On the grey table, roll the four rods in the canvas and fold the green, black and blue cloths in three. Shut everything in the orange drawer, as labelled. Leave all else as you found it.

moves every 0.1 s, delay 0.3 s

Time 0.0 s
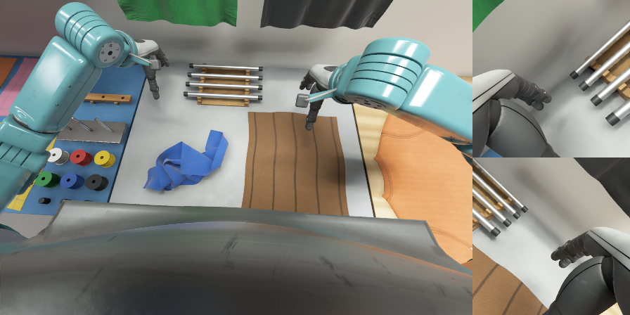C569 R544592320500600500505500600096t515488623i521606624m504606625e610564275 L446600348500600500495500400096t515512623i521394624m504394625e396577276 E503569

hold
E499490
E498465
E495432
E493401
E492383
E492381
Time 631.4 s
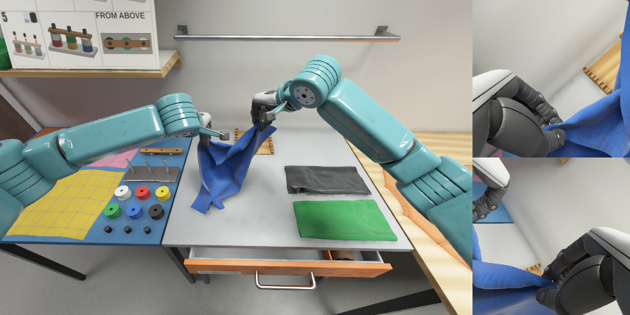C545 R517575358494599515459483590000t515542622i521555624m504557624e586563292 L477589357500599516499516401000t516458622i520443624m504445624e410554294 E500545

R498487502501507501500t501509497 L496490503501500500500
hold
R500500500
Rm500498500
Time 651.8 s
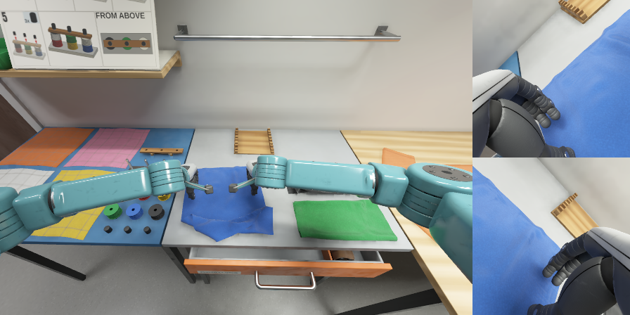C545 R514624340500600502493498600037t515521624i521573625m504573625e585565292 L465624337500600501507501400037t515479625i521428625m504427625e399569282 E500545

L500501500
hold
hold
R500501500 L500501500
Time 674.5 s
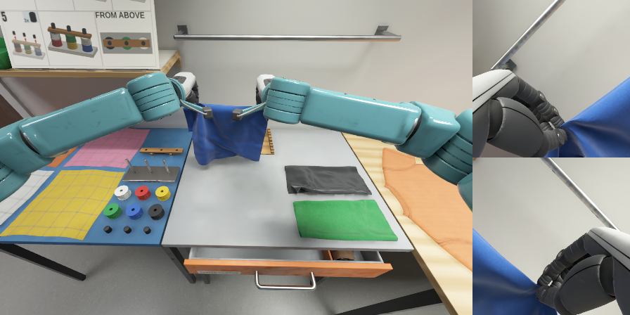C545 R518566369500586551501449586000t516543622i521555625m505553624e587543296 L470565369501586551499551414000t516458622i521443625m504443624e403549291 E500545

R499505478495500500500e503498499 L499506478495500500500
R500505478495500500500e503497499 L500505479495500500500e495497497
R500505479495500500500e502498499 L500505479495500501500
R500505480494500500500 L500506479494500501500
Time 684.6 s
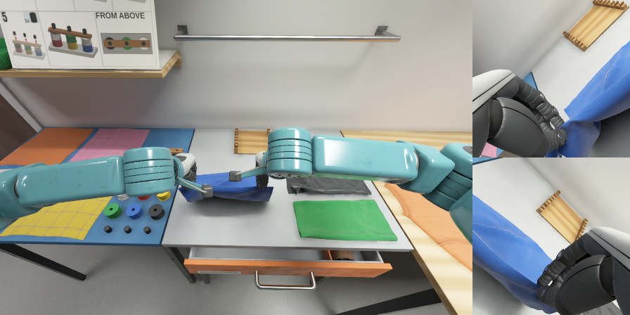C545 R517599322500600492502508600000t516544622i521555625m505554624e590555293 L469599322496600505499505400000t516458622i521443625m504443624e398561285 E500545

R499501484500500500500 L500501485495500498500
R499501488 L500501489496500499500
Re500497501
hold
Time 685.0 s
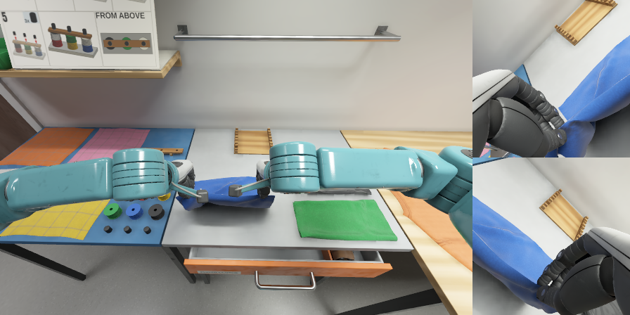C545 R517599315500600494502506600000t516544622i521555625m505554624e590557292 L469599315499600498499498400000t516458622i521443625m504443624e397562284 E500545

hold
hold
R500500500501500500500
hold
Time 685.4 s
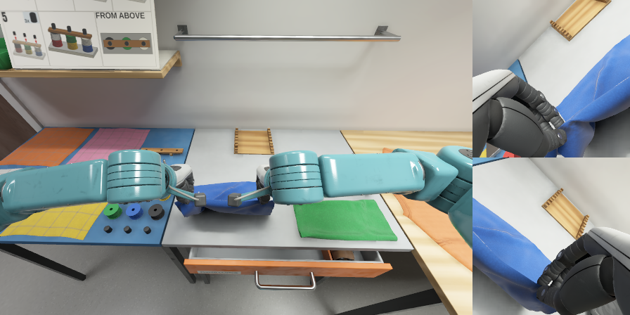C545 R517599312500600494502506600000t516544622i521555625m505554624e590556293 L469599312500600494499494400000t516458622i521443625m504443624e396562283 E500545

hold
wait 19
R501501504 L500501502500501499500
R501502508 L500502504
R501503510 L500503505
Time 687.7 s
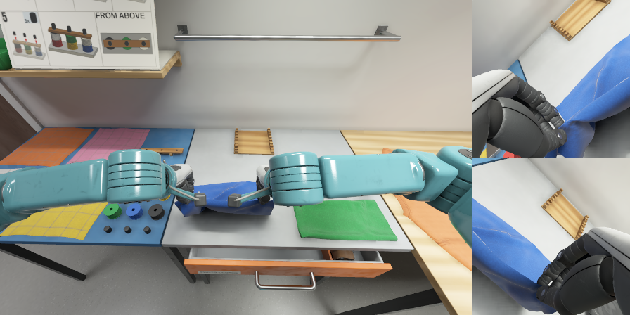C545 R517599312500600495502505600000t516544622i521555625m505554624e590557293 L469599313500600494499494400000t516458622i521443625m504443624e397562283 E500545

R500503511 L500503505499500500500
R501503510499500500500 L500503505
R500503509 L500503505
R500503509499500500500 L500504506499501500500
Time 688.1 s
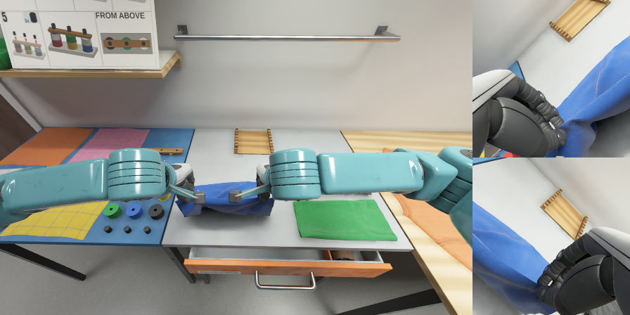C545 R517600314500600494502506600000t516544622i521555625m505554624e591557292 L469600314501600494498494400000t516458622i521443625m504443624e396562283 E500545

R500504509498500500500 L500504506498501500500
R500505509497500501500 L500505507497500500500
R501505508497500501500 L500505508496500500500
R501506509497500500500 L501506509496500500500
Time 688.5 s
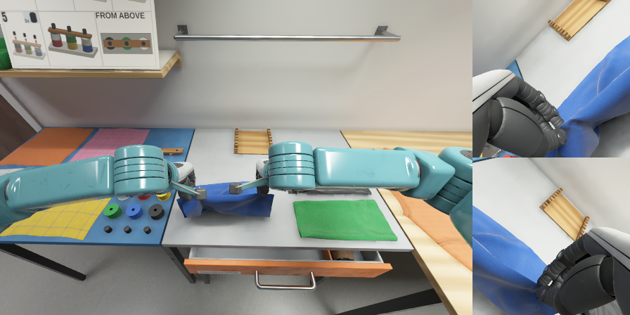C545 R518601319500600493502507600000t516544622i521555625m505554624e591557292 L469601316500600493498493400000t516458622i521443625m504443624e396562283 E500545

R500506510496500500500 L501506510496500500500
R500507511495500500500 L500507510496500500500
R500507511495500500500 L500507511495500500500e503497504
R500508512495500500500 L500508512495500500500
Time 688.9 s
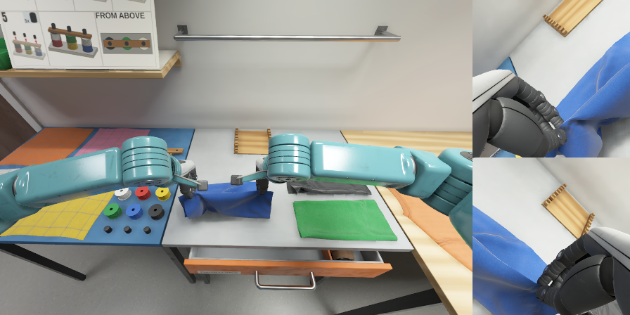C545 R518604322500599488502512599000t516544622i521555625m505554624e591557292 L469603319500599487498487401000t516458622i521443625m504443624e397563284 E500545

R500508513495500500500 L500508513495500500500
R500508513495500500500 L500509513495500500500
R500508513495500500500 L500509513495500500500
R501509513495500500500 L501509513495500500500
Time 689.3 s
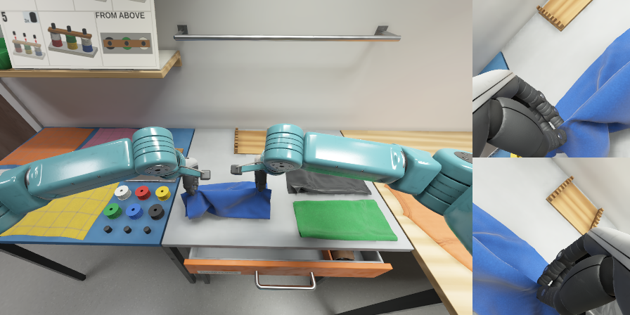C545 R518607327500598481502519598000t516544622i521555625m505554624e589558293 L469607324500598480498480402000t516458622i521443625m504443624e399562285 E500545

R501509513495500501500 L501508513495500500500
R500509512495500501500 L500509512495500500500
R500510511496500500500e492499503 L500509511495500500500
R500510510496500500500 L500510511496500500500
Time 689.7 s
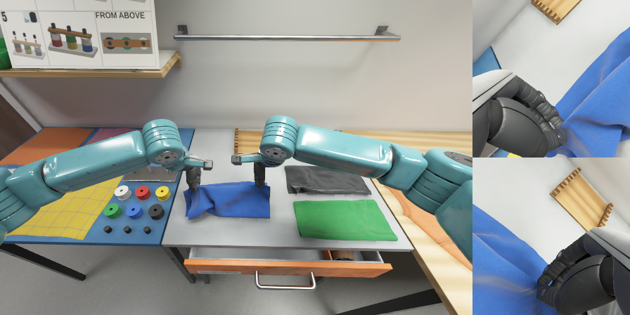C545 R518610332500596473502527596000t516544622i521555625m505554624e586559294 L469610329500596472498472404000t516458622i521443625m504443624e403563287 E500545

R500509511496500500500 L500510511496500500500
R500510511496500500500 L500510510496500500500
R500510510496500500500 L500509510496500500500
R500510510496500500500 L500509510496500500500
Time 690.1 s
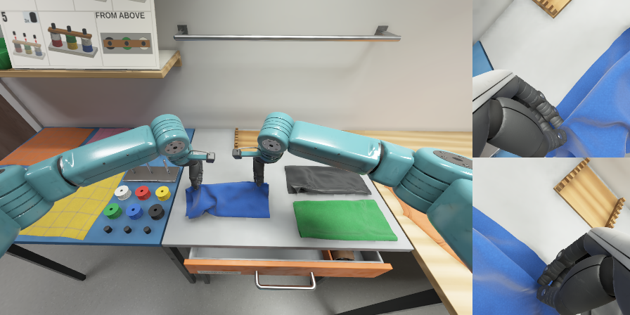C545 R518614337499594466501534594000t516544622i521555625m505554624e583559295 L469614334500594465498465406000t516458622i521443624m504443624e406564289 E500545

R500509510496500500500 L501509510496500500500
R500508509496500500500 L501509509497500500500
R501508508497500500500 L500508508498500500500
R501508507498500500500 L499508507498500500500
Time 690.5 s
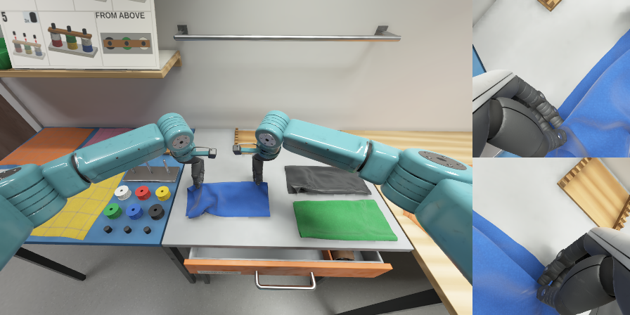C545 R518618341499591460501540591000t516544622i521555625m505554624e578560296 L469619338500591459498459409000t516458623i521443624m504443624e411565291 E500545

R500508507498500500500 L500508507498500500500
R500507508498500500500 L501508508498500500500
R500507508498500500500 L500508508498500500500
R500508508498500500500 L500507507498500500500
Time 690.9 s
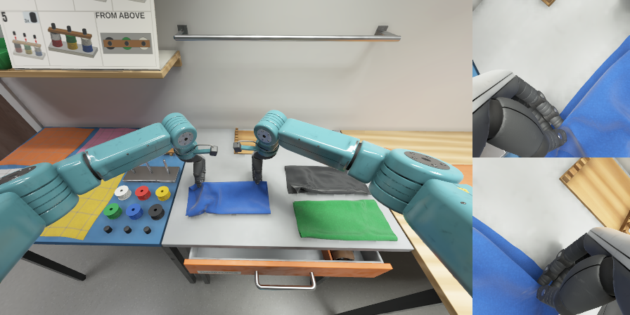C545 R518622345499589455501545589000t516544622i521555625m505554624e574561296 L470622342500589455498455411000t516458623i521443624m504443624e415565292 E500545

R500507507498500500500 L500507506498500500500
R499504504 L501504504
L500501502
hold
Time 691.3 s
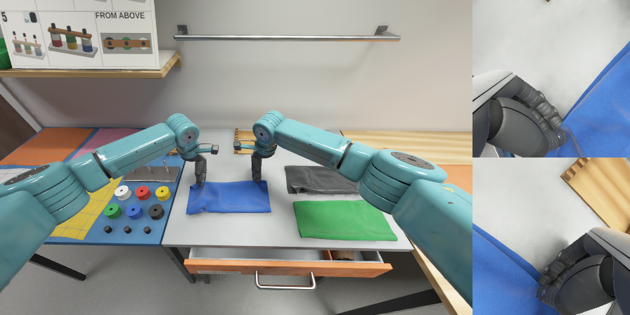C545 R518625348499587452501548587000t516544622i521555625m505554624e569562297 L470626345500587452498452413000t516458623i521443624m504443624e419566293 E500545

hold
Rt501509497 L500500500499499501500
R501500499499500500500t501505498i499494498m500499500 Lt500494498i499505498m500501500
Rt500497501i499499500m499503501 L500499499t499502500i500501500m500499501
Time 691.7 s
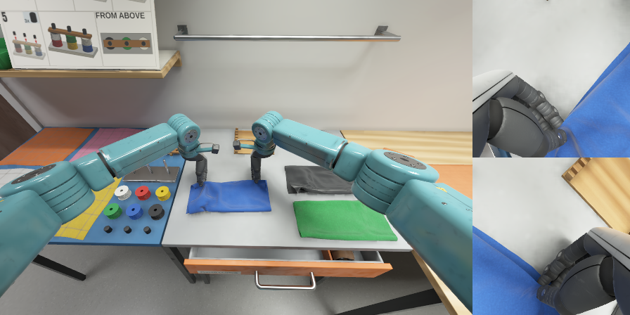C545 R518626349499587451501549587000t516544622i521555625m505554624e567562297 L470626346500587451497451413000t516458623i521443624m504443624e421566294 E500545

R500500499t499491502i500503501m499505502 Lt499509502i500496501m500496502
Rt500487502i500507500m500509501 Lt499511502i500494501m500495501
Rt500489501i500507500 L500499500
R500499500t500494500m500504500
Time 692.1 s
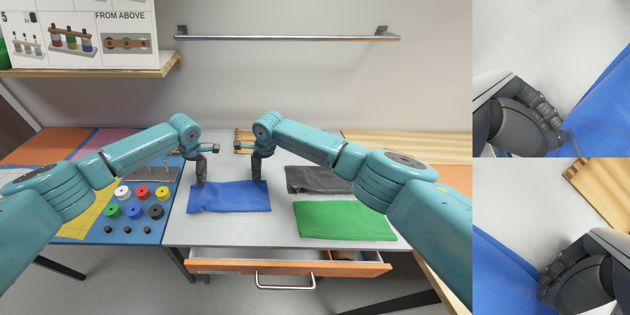C545 R518626348499587450501550587000t515542623i521556625m504555624e567562297 L470626346499587450499450413001t516459623i521443625m504442624e421566294 E500545

Rt500499500i500501500 Lt500501500
hold
hold
R500500501 L500500501
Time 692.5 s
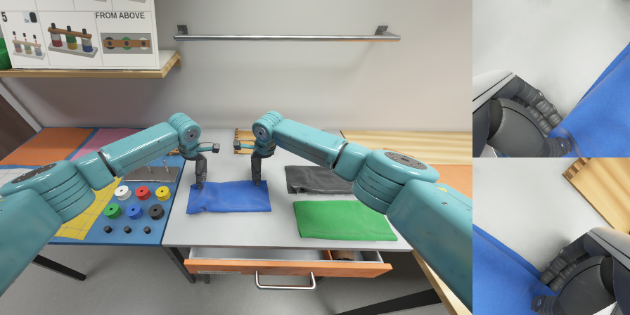C545 R518626348499587450501550587017t515531624i521563625m504563625e567562297 L470626346499587450499450413016t515469625i521438625m504438625e421566294 E500545

R500499502t500499500i500501500m500501500 L500499502t500501500i500499500m500499500
R500498504 L500498504
R500498506501500500500 L500498506501500500500
R500497507502500500500 L500498507
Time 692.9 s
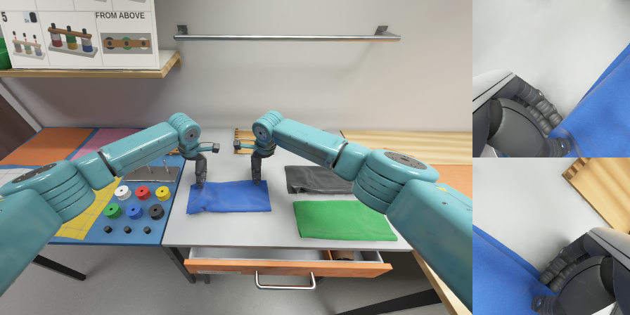C545 R518626349499587450501550587016t515531624i521562625m504563625e567562297 L470626346499587450499450413016t515468624i521437625m504438625e421566294 E500545

R500497508t500497500i500503500m500503500 L500497508502500501500t500503500i500498500m500497500
R500495508502500500500t500494500i500506500m500506500 L500495507502500500500t500506500i500494500m500494500
R500493507503500499500 L500493507503500500500t500506500
R500491505505500499500 L500490506505500500500
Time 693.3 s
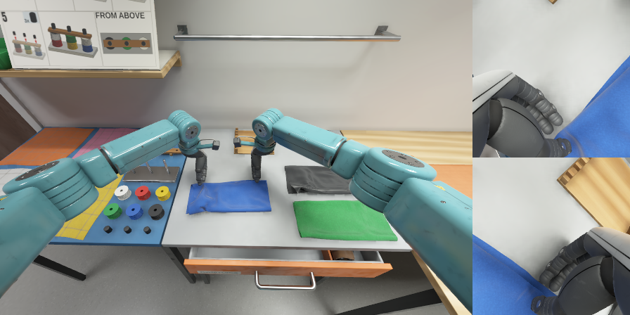C545 R518625351499587451501549587018t515530624i521563625m504564625e566561297 L470625348499587451499451413018t515469624i521437625m504437625e422565295 E500545

R500489503507500500500 L501488504507500500500
R501486502509500500500 L500486501509500500500
R501484500509500500500t500504500i500498500m500497500 L500484499509500500500t500496500i500503500m500503500e484493497
R501483497510500500500i500495500m500495500 L500484497509500500500i500502500m500501500
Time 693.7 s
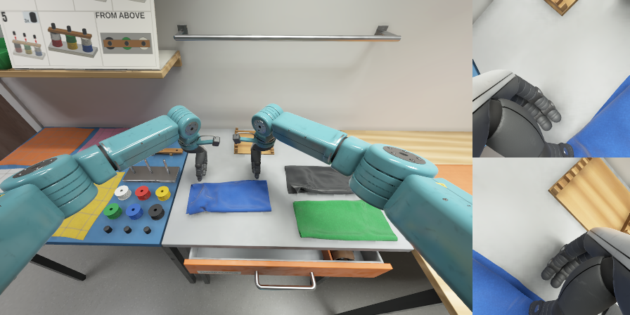C545 R518622354500590456502544590029t515525624i521569625m504569625e565560298 L470622351499590456499456410030t515475624i521431626m504431625e422563295 E500545

R502482494511500500500t500501500i500499500m501500500e523492498 L500483495511500500500t501492498i500505499m500502499
R503483491511500500500t500505499i500497499m500499499 L500482492512500500500t500499500i500501500m500501500
R503482489511500500500t500501500i500499500m500498500 L500482490511500499500t500495499i500504499m500502500
R503482488511500500500t500504499i500497500m500498500 L500482490511500499500t500502501i500501501
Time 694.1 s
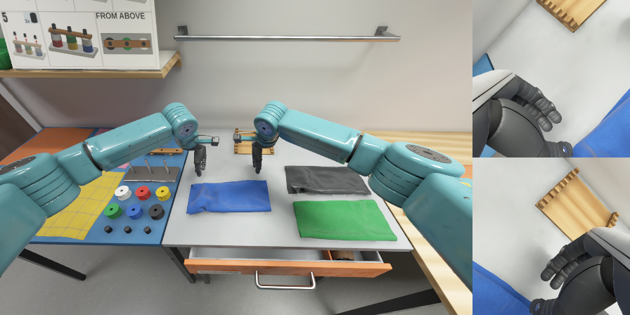C545 R519615354500596471502529596023t515528624i521566625m504566625e573558297 L470615351499595470499470405025t515472624i521433625m504433625e416561294 E500545

R503484489510500500500t501508498i500494499m500497500 L500484491510500500500t500499500i500502500
R502490493506500500500t501514496i500490497m500495498 L500490494506500500500t501494498i500505499m500503499
Rt500499500i500500501m500499500 L500497498502500500500t500501500i500500499m500501500
R500500501500500500500t499493502i500505502m500501501 Li500499501
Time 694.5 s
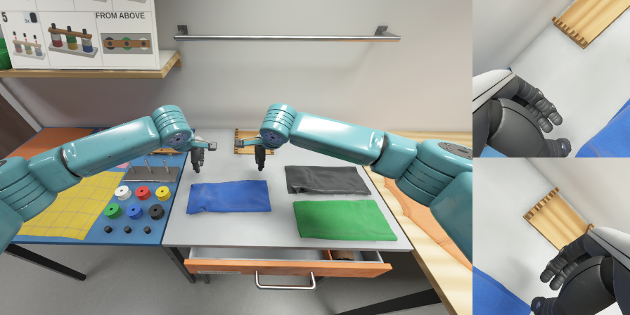C545 R520607350500599487502513599019t515531624i521564625m504565625e583556296 L470607348500599487499487401020t515469624i521436625m504434625e408561291 E500545

Li500497501
R500502499501500500500i500503500 L500501499501500500500
R498510495505500500500 L497509496506500500500
R496519492510500499500 L494519493511500500500
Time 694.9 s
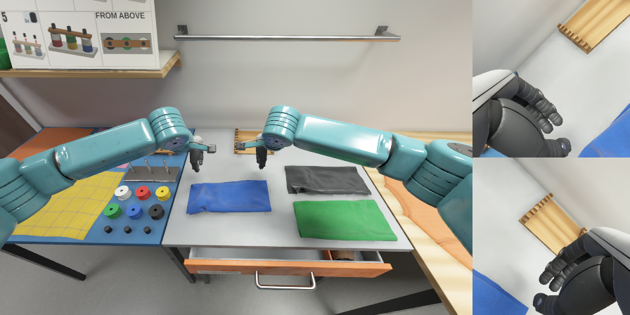C545 R520606349500600491502509600015t515532623i521563626m504564625e586555295 L470606347500600491499491400019t515469624i521436625m504436625e406560290 E500545

R495523490513500499500 L494523491513500500500
R495523490514500500500e503516494 L494523491513500500500
R496521491513500500500 L495522492513500500500
R496519492512500500500 L496519493512501500500e491512487
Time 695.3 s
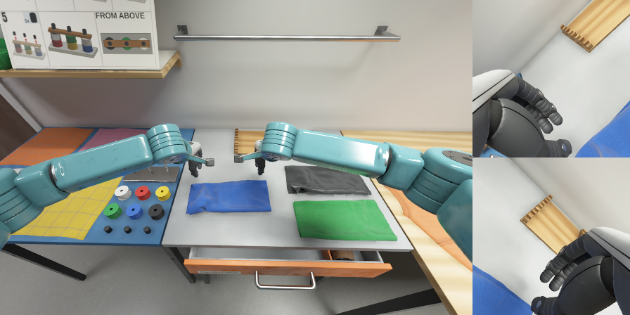C545 R519611347501600501502498600019t515530624i521564625m504564625e586558294 L468611346500600502499502400020t515470624i521436625m504436625e403563287 E500545

R497517493507500500500 L498516494507501500500e495508492
R499514496 L499514496e499506495
R500512498 L500512498e501505497
R500510498 L501510499e502505499
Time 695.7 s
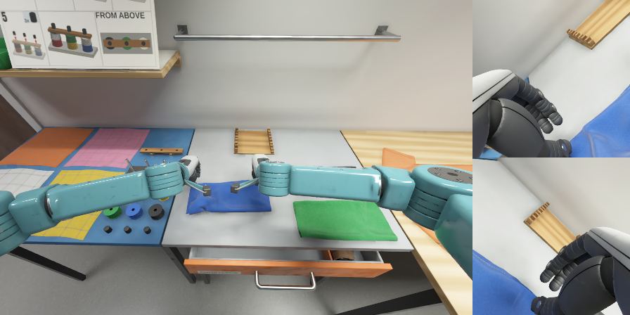C545 R517620344501598520502480598019t515530624i521564625m504564625e587565291 L466619343500598520498520402020t515470624i521436625m504436625e398570281 E500545

R500509499 L501509499e502505499
R500508500 L502508499e502504499
R499505499 L501505499e501502499
Le500501500
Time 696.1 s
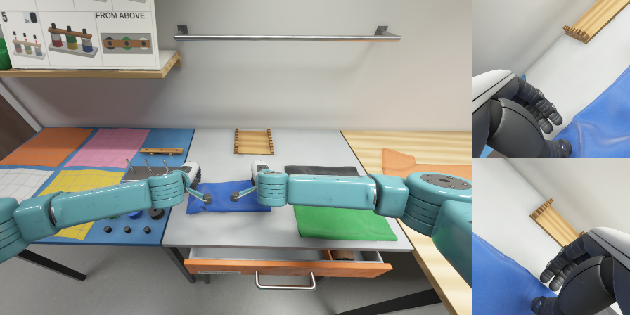C545 R517624343501598520502480598019t515530624i521564625m504564625e587568290 L466624342500598520498520402020t515470624i521436625m504436625e398572279 E500545

hold
hold
hold
hold
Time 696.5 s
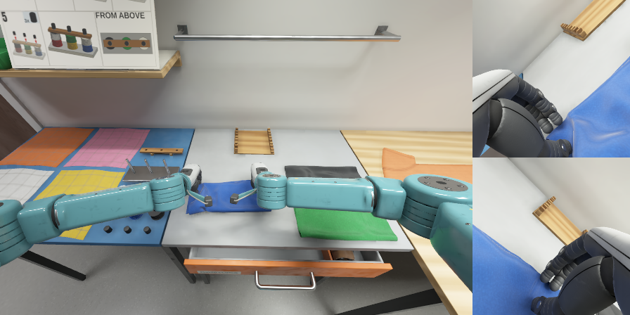C545 R517626343501598520502480598019t515530624i521564625m504564625e586569289 L467626342500598520498520402020t515470624i521436625m504436625e399573279 E500545

hold
R500501500 L500501501
R500502501 L500502501
R500502501
R500502500 L500502500
Rt500499500
hold
